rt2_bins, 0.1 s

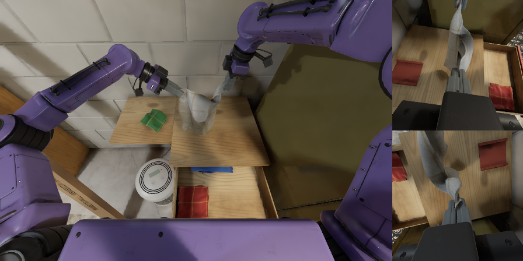R 576 -125 1206, 13 16 -98, 99 0 13, 6. L 559 66 1189, 3 -78 -62, -100 0 -5, 2. Base. Head 0 54. Camera 123 0 1530, 58 0 -81, 0 -100 0

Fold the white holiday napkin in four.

0 128 130 121 132 130 128 245 129 130 135 138 126 130 255 128 128 128 128 128
